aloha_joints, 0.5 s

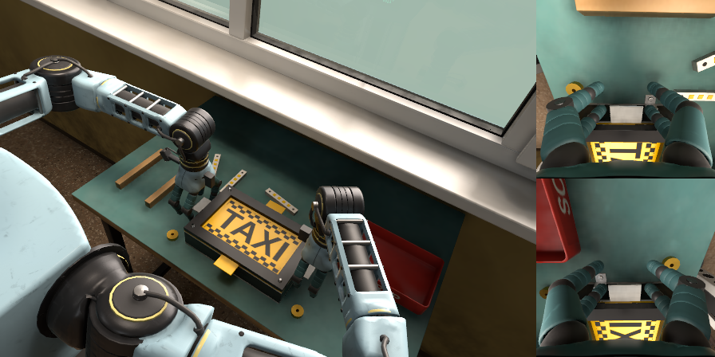R joints 71 78 -76 116 -96 88 37, 413 -336 43, 0 0 -100, -100 -1 0, 55, tips 19 -36 131, 19 36 131, -19 36 131, -19 -35 131. L joints 83 14 -90 97 -97 90 84, 410 -22 42, 0 0 -100, 100 2 0, 55, tips 19 36 131, 19 -36 131, -19 -36 131, -19 36 131. Torso joints 575. Base. Camera -11 -420 731, 62 32 -72, 55 -83 10
[1.448, 0.248, -1.565, 1.692, -1.697, 1.564, 1.461, 0.50, 0.019, 0.036, 0.131, 0.019, -0.036, 0.131, -0.019, -0.036, 0.131, -0.019, 0.036, 0.131, 1.237, 1.353, -1.329, 2.018, -1.675, 1.528, 0.650, 0.49, 0.019, -0.036, 0.131, 0.019, 0.036, 0.131, -0.019, 0.036, 0.131, -0.019, -0.035, 0.131, 0.575, 0.000, 0.000, 0.000]

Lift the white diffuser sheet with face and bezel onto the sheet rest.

[1.448, 0.248, -1.565, 1.692, -1.697, 1.564, 1.461, 0.26, 0.019, 0.023, 0.131, 0.019, -0.023, 0.131, -0.019, -0.023, 0.131, -0.019, 0.023, 0.131, 1.237, 1.353, -1.329, 2.018, -1.675, 1.528, 0.650, 0.25, 0.019, -0.023, 0.131, 0.019, 0.023, 0.131, -0.019, 0.023, 0.131, -0.019, -0.022, 0.131, 0.575, 0.000, 0.000, 0.000]
